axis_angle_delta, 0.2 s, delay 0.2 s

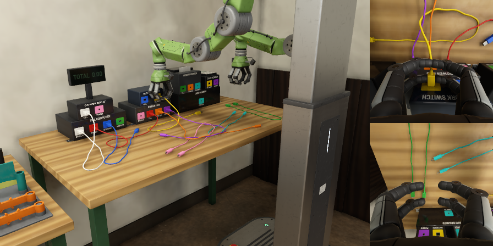R 399 -189 147, 1 0 -100, -1 100 0, 24, tips 18 -20 130, 18 20 130, -18 20 130, -18 -20 130. L 561 198 105, -1 -1 -100, 0 100 -1, 0, tips 17 4 129, 18 -4 129, -18 -13 130, -18 13 130. Base. Camera -665 1097 477, 72 -62 -31, -65 -76 -2

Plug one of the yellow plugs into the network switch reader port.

right position: 0.4 0.0 -0.1; rotation: -0.06 1.00 0.00 0.2; gripper: 2.4; thumb: 0.0 0.0 0.0; index: 0.0 0.1 0.0; middle: 0.0 0.0 0.0; ring: 0.0 -0.1 0.0
left position: 0.2 -0.1 0.0; rotation: -0.31 -0.95 -0.05 0.5; thumb: 0.1 -2.3 -2.2; index: 0.0 3.5 -3.8; middle: 0.0 3.8 -3.8; ring: 0.0 -3.7 -3.7
base: 0.0 0.0 0.0
